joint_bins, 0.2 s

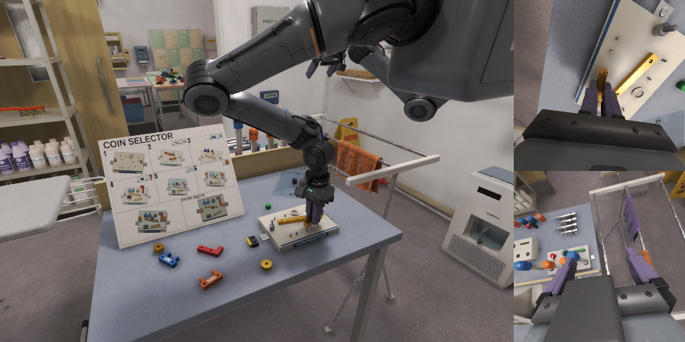R joints 35 5 -31 109 0 -99 32, 608 -70 419, 70 0 -72, 0 -100 0, 94. L joints 55 52 -116 127 -53 -48 79, 175 221 60, 0 0 -100, 97 26 0, 13. Torso joints 676. Base. Camera -359 627 547, 83 -35 -45, -39 -92 -2

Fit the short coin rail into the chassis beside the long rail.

128 128 128 128 128 128 128 255 125 127 127 124 134 128 122 0 128 128 128 128
